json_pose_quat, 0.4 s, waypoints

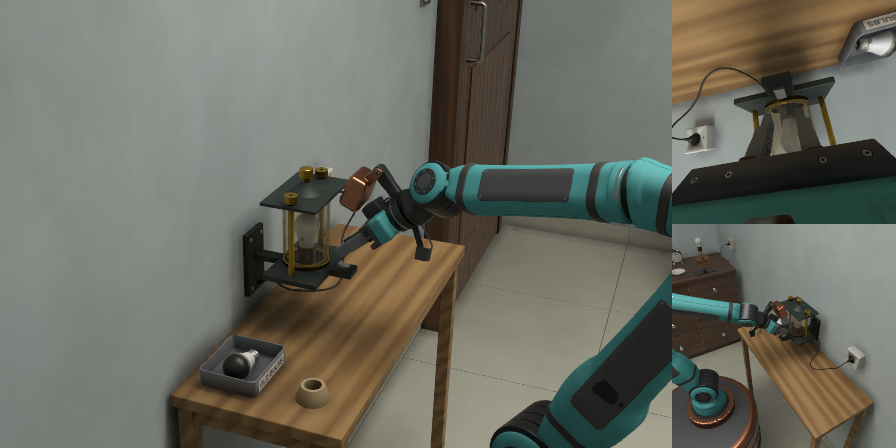R 418 -218 915, 73 -24 -64, 31 95 0, 30. Camera 335 1326 1662, 6 -91 -41, -100 -7 1
{"arm": {"position": [0.418, -0.218, 0.915], "rotation": [0.419, 0.143, 0.894, -0.069], "gripper": 0.030}}

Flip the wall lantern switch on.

{"arm": {"position": [0.428, -0.219, 0.905], "rotation": [0.418, 0.142, 0.895, -0.067]}}
